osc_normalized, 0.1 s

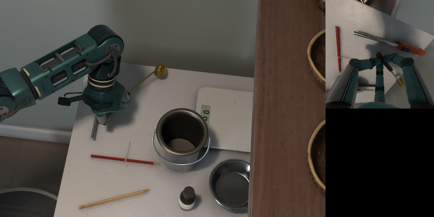R 330 -312 58, 17 -8 -98, 97 -19 18, 5, tips 0 -6 148, 17 10 152, -5 3 151. Camera -213 -483 1183, 44 4 -90, 12 -99 2

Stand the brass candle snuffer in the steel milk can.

[0.000, 0.001, 0.002, 0.000, 0.000, 0.000, 0.77, 0.000, 0.000, 0.000, 0.000, 0.000, 0.000, 0.000, 0.000, 0.000]
